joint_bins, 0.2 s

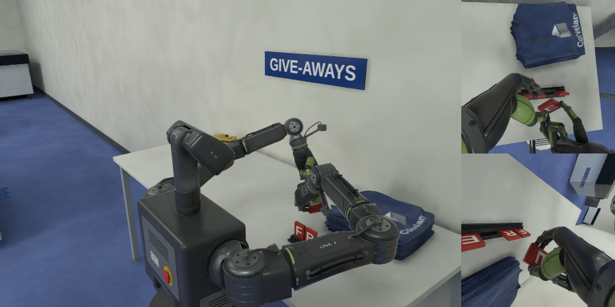R joints 95 20 -83 92 90 -55 -77, 540 69 202, 75 21 -63, -53 75 -38, 45, tips 15 18 124, 24 78 125, 6 78 125, -10 42 56, -22 42 51. L joints 97 28 -74 57 101 -93 66, 581 121 252, -43 -61 -67, -74 -19 65, 36, tips 15 -21 124, 24 -72 125, 6 -73 125, -10 -40 66, -21 -39 59. Torso joints 348. Base. Camera -340 -766 828, 51 79 -34, 83 -55 -3

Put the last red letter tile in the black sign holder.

128 128 128 128 128 128 128 80 128 128 128 128 128 128 128 128 128 128 128 128 128 128 128 123 130 126 144 127 134 137 81 128 127 129 128 129 129 128 129 129 128 128 128 128 128 128 128 128 128 128
